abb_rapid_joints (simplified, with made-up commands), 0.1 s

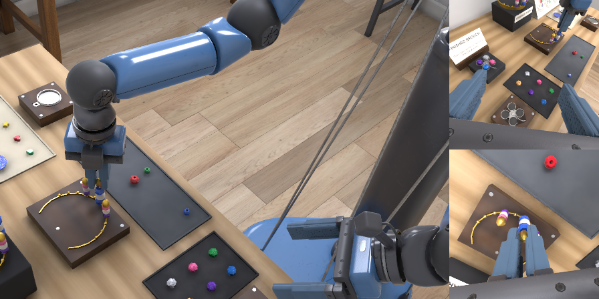R joints -5 35 59 0 -94 -53, 633 -164 94, -1 0 -100, -85 53 0, 11. L joints 22 -6 120 53 -87 121, 492 190 222, 57 -63 -53, -74 -67 0, 94. Torso joints 747. Base. Camera 858 444 861, -44 -54 -72, -84 53 12
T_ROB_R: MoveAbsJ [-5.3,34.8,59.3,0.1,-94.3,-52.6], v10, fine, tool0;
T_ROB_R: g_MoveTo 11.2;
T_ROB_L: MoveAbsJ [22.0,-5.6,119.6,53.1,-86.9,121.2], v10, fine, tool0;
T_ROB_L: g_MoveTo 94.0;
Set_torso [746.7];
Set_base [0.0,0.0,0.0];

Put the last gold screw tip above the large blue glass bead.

T_ROB_R: MoveAbsJ [-5.3,34.8,59.2,0.1,-94.2,-52.4], v10, fine, tool0;
T_ROB_R: g_MoveTo 6.8;
Set_base [-0.1,0.0,0.0];
